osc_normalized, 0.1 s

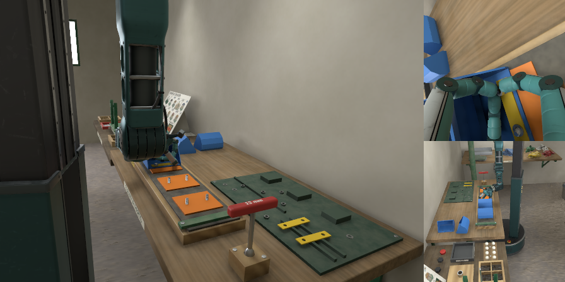R 165 413 911, 48 48 -73, -52 -52 -68, 8, tips 0 -5 134, 14 8 136, -14 8 136. Base. Camera 107 -558 1242, 20 95 -26, 98 -19 4

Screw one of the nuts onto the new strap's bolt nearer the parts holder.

[0.000, 0.000, -0.007, 0.000, 0.000, 0.000, 1.00, 0.000, 0.000, 0.000, 0.000, 0.000, 0.000, 0.000, 0.000, 0.000, 0.000, 0.000, 0.000]
